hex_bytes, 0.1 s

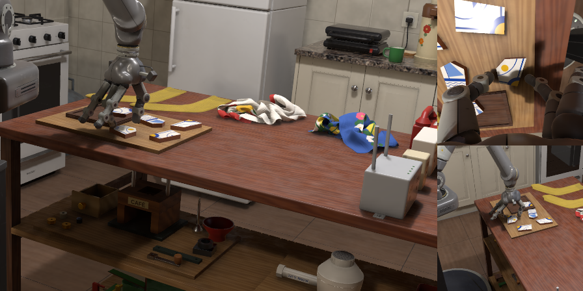R -220 504 1815, 0 100 0, -62 0 -78, 64, tips 0 -46 176, 30 124 158, 0 42 178, -30 124 158. Camera 560, 2 30 96, 100 -8 0

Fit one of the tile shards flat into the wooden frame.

7FD80084C80080080092A800800800800800800800800800800800800
